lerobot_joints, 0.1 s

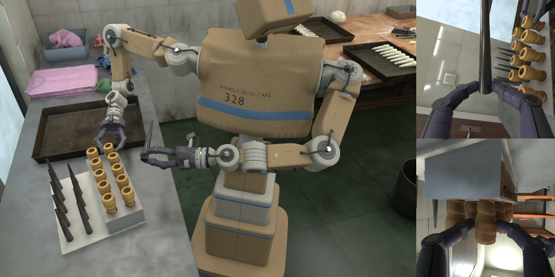R joints 61 112 -135 118 48 22 -24, 282 -481 111, 92 29 -27, -30 95 2, 30, tips 0 -23 145, 0 23 146. L joints 66 -7 -70 71 -21 1 76, 419 -263 245, 13 -99 -10, -31 5 -95, 14, tips 0 15 146, 0 -15 146. Torso joints 494. Base. Camera 1025 70 863, -75 -19 -63, -24 97 0
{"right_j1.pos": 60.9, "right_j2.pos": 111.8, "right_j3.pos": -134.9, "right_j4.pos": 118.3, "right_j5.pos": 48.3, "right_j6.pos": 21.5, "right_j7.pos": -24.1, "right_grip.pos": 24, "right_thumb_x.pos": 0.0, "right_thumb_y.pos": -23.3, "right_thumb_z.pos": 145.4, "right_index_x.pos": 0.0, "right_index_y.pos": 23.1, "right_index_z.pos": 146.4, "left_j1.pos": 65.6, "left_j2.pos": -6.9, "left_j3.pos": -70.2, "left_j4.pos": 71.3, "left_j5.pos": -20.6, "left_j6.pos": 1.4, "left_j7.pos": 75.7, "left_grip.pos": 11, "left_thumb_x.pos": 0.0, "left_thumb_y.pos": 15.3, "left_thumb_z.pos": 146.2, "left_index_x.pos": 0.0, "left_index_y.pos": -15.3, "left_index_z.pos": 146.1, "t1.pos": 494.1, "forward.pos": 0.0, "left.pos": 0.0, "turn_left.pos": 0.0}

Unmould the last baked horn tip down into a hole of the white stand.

{"right_j1.pos": 60.7, "right_j2.pos": 112.0, "right_j3.pos": -134.5, "right_j4.pos": 118.6, "right_j5.pos": 48.0, "right_j6.pos": 21.5, "right_j7.pos": -24.1, "right_grip.pos": 37, "right_thumb_x.pos": 0.0, "right_thumb_y.pos": -32.4, "right_thumb_z.pos": 145.4, "right_index_x.pos": 0.0, "right_index_y.pos": 32.2, "right_index_z.pos": 146.4, "left_j1.pos": 63.7, "left_j2.pos": -7.1, "left_j3.pos": -67.8, "left_j4.pos": 70.5, "left_j5.pos": -22.4, "left_j6.pos": 2.9, "left_j7.pos": 80.3, "left_grip.pos": 0, "left_thumb_x.pos": 0.0, "left_thumb_y.pos": -0.7, "left_thumb_z.pos": 139.4, "left_index_x.pos": 0.0, "left_index_y.pos": 6.0, "left_index_z.pos": 136.6, "t1.pos": 494.1, "forward.pos": 0.1, "left.pos": 0.0, "turn_left.pos": 0.0}
